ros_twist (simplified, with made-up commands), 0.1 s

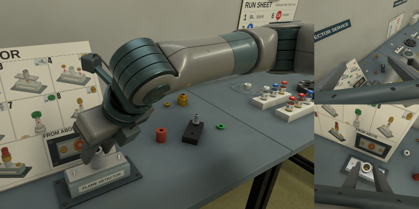R 627 18 82, 54 11 -83, 21 -98 0, 38. L 555 40 590, 60 -58 -55, -67 -74 6, 128. Camera 238 143 402, 72 -52 -46, -57 -82 3

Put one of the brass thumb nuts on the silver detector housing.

right_twist: {linear: {x: 0.000, y: 0.001, z: 0.026}, angular: {x: 0.00, y: 0.00, z: 0.00}}
right_gripper: {position: 0.038}
left_twist: {linear: {x: 0.000, y: 0.000, z: 0.000}, angular: {x: 0.00, y: 0.00, z: 0.00}}
left_gripper: {position: 0.128}
